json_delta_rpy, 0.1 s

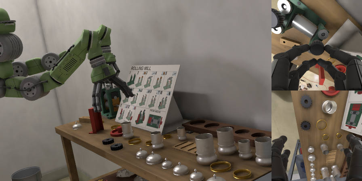R 380 -500 183, 14 -15 -98, 99 1 14, 126, tips 18 -74 147, 18 74 147, -18 74 147, -18 -74 147. L 597 -40 204, -9 -6 -99, 56 -83 0, 30, tips 18 23 146, 18 -23 146, -18 -6 146, -18 9 146. Base. Camera -194 -1706 430, 48 86 -16, 84 -51 -17

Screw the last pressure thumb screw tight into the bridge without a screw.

{"left": {"position": {"x": 1.3, "y": -1.1, "z": -0.1}, "rotation": {"roll": 0.0, "pitch": 0.0, "yaw": 5.1}, "grip": 0.37, "thumb": {"thumb_x": 0.0, "thumb_y": 6.4, "thumb_z": 0.8}, "index": {"index_x": 0.0, "index_y": -4.4, "index_z": 0.9}, "middle": {"middle_x": 0.0, "middle_y": -10.3, "middle_z": 0.4}, "ring": {"ring_x": 0.0, "ring_y": 10.3, "ring_z": 0.4}}}
